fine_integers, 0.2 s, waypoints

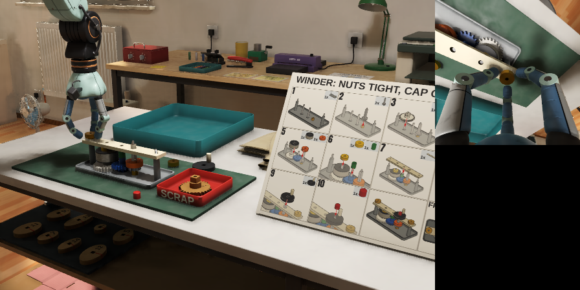R 490 102 98, 0 0 -100, 3 100 0, 35, tips 0 -26 147, 22 13 147, -22 13 147. Base. Camera -369 -826 460, 80 52 -31, 54 -84 -1
49035,10202,9818,-470,-31412,-55,3522,0,-2592,14687,2189,1281,14658,-2216,1270,14689,0,0,0

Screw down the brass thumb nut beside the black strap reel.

49045,10201,9831,7554,-30484,-52,3561,0,-2632,14690,2172,1273,14659,-2197,1268,14691,-1,-3,0
